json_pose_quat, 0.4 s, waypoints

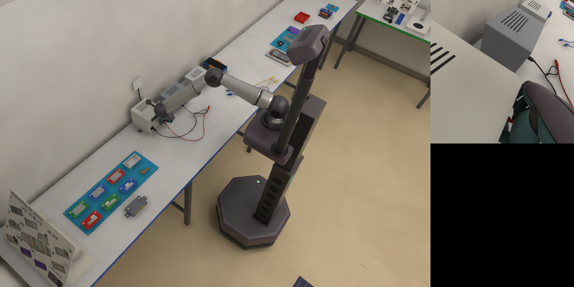R 655 212 40, 19 19 -96, 7 -98 -18, 0, tips 15 39 105, 18 58 108, 6 45 63, -10 43 56, -22 42 51. Base. Camera -284 1195 1612, 30 -53 -79, -81 -58 8
{"arm": {"position": [0.655, 0.212, 0.040], "rotation": [0.096, -0.990, -0.025, -0.100], "gripper": 0.000, "thumb": [0.015, 0.039, 0.105], "index": [0.018, 0.058, 0.108], "middle": [0.006, 0.045, 0.063], "ring": [-0.010, 0.043, 0.056], "little": [-0.022, 0.042, 0.051]}, "base": [0.000, 0.000, 0.000]}

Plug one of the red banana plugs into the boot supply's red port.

{"arm": {"position": [0.666, 0.213, 0.043], "rotation": [0.096, -0.990, -0.029, -0.102], "thumb": [0.023, 0.066, 0.082], "index": [0.026, 0.028, 0.082], "middle": [0.006, 0.044, 0.063], "ring": [-0.010, 0.044, 0.056]}}
